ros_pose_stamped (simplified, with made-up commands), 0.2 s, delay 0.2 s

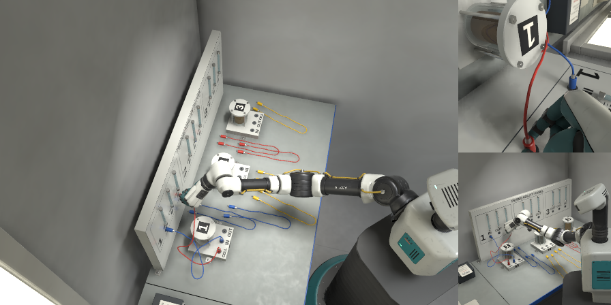R 597 -645 189, 40 -69 -60, 70 65 -29, 4, tips 15 33 124, 16 60 126, 7 45 63, -10 43 56, -22 42 51. Base. Camera 822 134 1762, -26 -46 -85, -86 51 -1
pose: {position: {x: 0.5966, y: -0.6452, z: 0.1886}, orientation: {x: 0.296, y: 0.843, z: -0.292, w: 0.340}}
gripper: {position: 0.0042}
thumb: {thumb_x: 0.0151, thumb_y: 0.0333, thumb_z: 0.1242}
index: {index_x: 0.0160, index_y: 0.0598, index_z: 0.1264}
middle: {middle_x: 0.0067, middle_y: 0.0451, middle_z: 0.0627}
ring: {ring_x: -0.0099, ring_y: 0.0434, ring_z: 0.0557}
little: {little_x: -0.0221, little_y: 0.0419, little_z: 0.0509}
base: {forward: 0.0000, left: 0.0000, turn_left: 0.000}

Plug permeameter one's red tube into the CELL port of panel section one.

pose: {position: {x: 0.5836, y: -0.6352, z: 0.1881}, orientation: {x: 0.235, y: 0.801, z: -0.314, w: 0.452}}
gripper: {position: 0.0188}
thumb: {thumb_x: 0.0151, thumb_y: 0.0245, thumb_z: 0.1242}
index: {index_x: 0.0148, index_y: 0.0715, index_z: 0.1252}
middle: {middle_x: 0.0068, middle_y: 0.0439, middle_z: 0.0685}
ring: {ring_x: -0.0098, ring_y: 0.0416, ring_z: 0.0611}
little: {little_x: -0.0215, little_y: 0.0401, little_z: 0.0557}
base: {forward: 0.0001, left: -0.0001, turn_left: 0.000}
